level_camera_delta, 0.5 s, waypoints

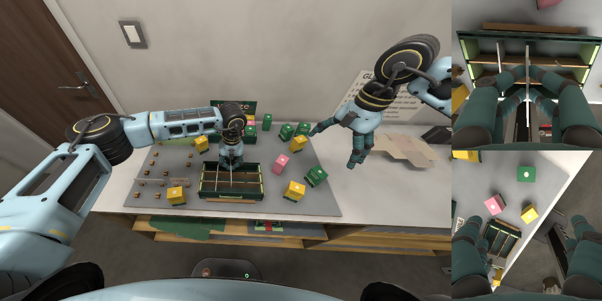R 310 322 287, 0 100 0, 45 0 -89, 112, tips 19 -66 131, 19 66 131, -19 66 131, -19 -66 131. L 17 482 335, 0 100 0, 100 0 -1, 0, tips 19 7 130, 19 -5 131, -19 -5 130, -19 7 130. Base. Head 3 50. Camera 614, 0 77 64, 100 0 0

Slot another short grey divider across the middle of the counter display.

R499500500500500500500 L505514499501504500501t500475484i500539468m500537469r500464471 B500500500
